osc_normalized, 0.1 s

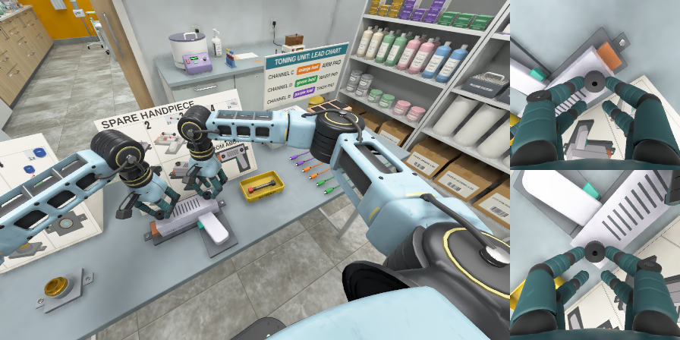R 507 -97 78, -5 5 -100, 72 70 0, 22, tips 18 -19 131, 19 19 132, -19 16 131, -19 -16 131. L 507 42 80, 5 -4 -100, 64 77 0, 23, tips 19 19 131, 19 -20 131, -19 -19 131, -19 18 131. Base. Camera 125 -40 535, 61 -34 -72, -49 -87 0

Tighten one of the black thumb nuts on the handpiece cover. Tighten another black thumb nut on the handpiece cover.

[-0.011, -0.008, 0.002, 0.012, -0.006, -0.121, 0.87, 0.000, -0.013, -0.006, 0.000, -0.039, -0.010, 0.000, -0.007, -0.007, 0.000, 0.006, -0.007, -0.007, -0.002, -0.002, -0.007, -0.011, -0.122, 0.89, 0.000, -0.006, 0.000, 0.000, -0.021, 0.001, 0.000, 0.008, 0.000, 0.000, 0.000, 0.000, 0.000, 0.000, 0.000]
